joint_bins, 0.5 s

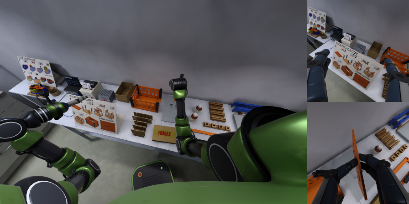R joints 6 12 118 -4 -81 125, 599 -366 300, 25 -61 -75, -86 -50 12, 0, tips 0 -7 144, 12 7 146, -12 7 146. L joints 36 15 140 71 -108 86, 524 333 466, 84 0 -54, 0 -100 0, 126, tips 0 75 145, 12 -74 147, -12 -74 147. Torso joints 753. Base. Camera 105 -17 899, 57 -14 -81, -24 -97 0

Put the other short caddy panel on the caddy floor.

98 138 113 152 132 102 0 128 128 129 128 127 127 128 128 128 128 128 128 128 128 128 255 128 128 128 128 128 128 128 128 128 128 128 128 128
